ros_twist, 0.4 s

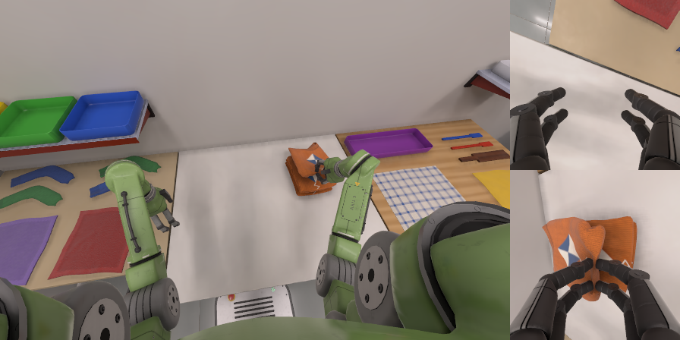R 505 -351 955, 51 3 -86, -86 -5 -51, 0, tips 19 -8 144, 18 8 144, -18 7 144, -18 -9 144. L 404 265 960, 0 -5 -100, 94 34 -2, 86, tips 18 51 146, 18 -51 146, -18 -51 147, -18 50 147. Base. Head -8 55. Camera 104 -10 1608, 57 -8 -82, -14 -99 0

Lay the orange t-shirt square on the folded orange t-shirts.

right_twist: {linear: {x: -0.030, y: -0.003, z: -0.053}, angular: {x: 0.00, y: 0.00, z: 0.00}}
right_gripper: {position: 0.000}
right_thumb: {thumb_x: 0.000, thumb_y: 0.000, thumb_z: 0.000}
right_index: {index_x: 0.000, index_y: 0.000, index_z: 0.000}
right_middle: {middle_x: 0.000, middle_y: 0.000, middle_z: 0.000}
right_ring: {ring_x: 0.000, ring_y: 0.000, ring_z: 0.000}
left_twist: {linear: {x: 0.000, y: 0.000, z: 0.000}, angular: {x: 0.00, y: 0.00, z: 0.00}}
left_gripper: {position: 0.087}
left_thumb: {thumb_x: 0.000, thumb_y: 0.000, thumb_z: 0.000}
left_index: {index_x: 0.000, index_y: 0.000, index_z: 0.000}
left_middle: {middle_x: 0.000, middle_y: 0.000, middle_z: 0.000}
left_ring: {ring_x: 0.000, ring_y: 0.000, ring_z: 0.000}
cmd_vel: {linear: {x: 0.000, y: 0.000}, angular: {z: 0.000}}
head: {pan: 0.00, tilt: 0.00}
